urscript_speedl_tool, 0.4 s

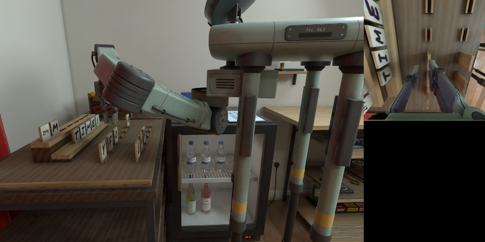R -284 204 788, -1 100 -1, 100 1 5, 20. Base. Camera 1200, 0 26 97, 100 0 0

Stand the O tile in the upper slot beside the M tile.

speedl(in_tool([0.008, 0.018, 0.018, 0.00, 0.00, 0.00]), a=5)
rq_move(212)
set_base([0.000, 0.000, 0.000])
